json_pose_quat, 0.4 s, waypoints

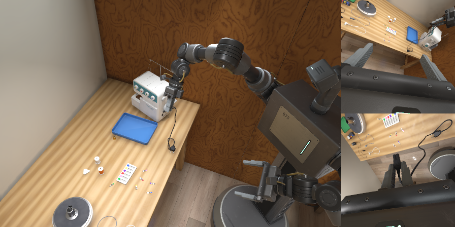R 523 -408 402, 38 25 -89, -75 -48 -45, 15. L 473 87 486, 45 -74 -51, -71 -64 29, 110. Base. Camera 958 385 1337, -34 -59 -73, -89 45 4
{"right": {"position": [0.523, -0.408, 0.402], "rotation": [0.207, -0.855, 0.464, -0.108], "gripper": 0.015}, "left": {"position": [0.473, 0.087, 0.486], "rotation": [0.314, 0.819, -0.287, 0.385], "gripper": 0.110}, "base": [0.000, 0.000, 0.000]}

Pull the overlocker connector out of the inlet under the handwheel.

{"right": {"position": [0.511, -0.419, 0.558], "rotation": [0.132, -0.804, 0.561, -0.147], "gripper": 0.000}, "base": [0.000, 0.000, 0.001]}
